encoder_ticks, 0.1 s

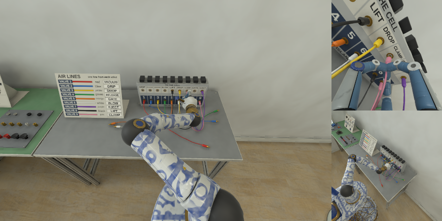R joints -56 76 -68 122 -1 -59 128, 684 7 1008, 98 -2 -21, 9 -87 48, 0, tips 0 -6 132, 4 3 133, -7 4 133. Torso joints 572. Base. Head 0 48. Camera 17 151 1595, 67 0 -74, 0 -100 0
1412,2912,1272,3431,2042,1373,3500,0,0,-6,132,4,3,133,-7,4,133,572,0,0,2048,2048,2593

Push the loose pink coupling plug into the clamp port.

1427,2913,1274,3403,2036,1387,3500,27,0,15,112,-23,-13,99,22,-13,99,572,0,0,2048,2048,2593
